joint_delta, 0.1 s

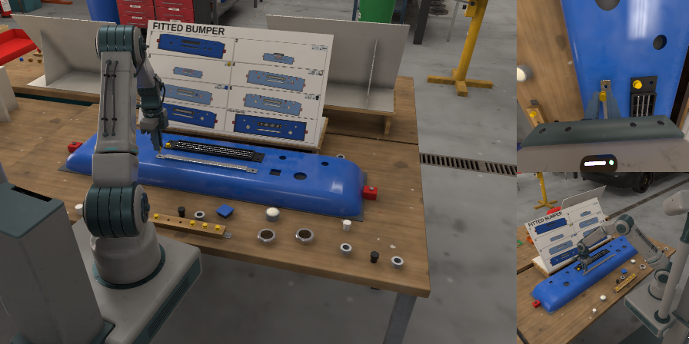R joints -28 43 1 91 -1 46 -70, 554 269 119, 0 -1 -100, 99 16 0, 12. Torso joints 577. Base. Camera -457 -559 890, 75 33 -57, 41 -91 0

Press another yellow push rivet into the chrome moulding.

R499515501485499497502488 B500500500
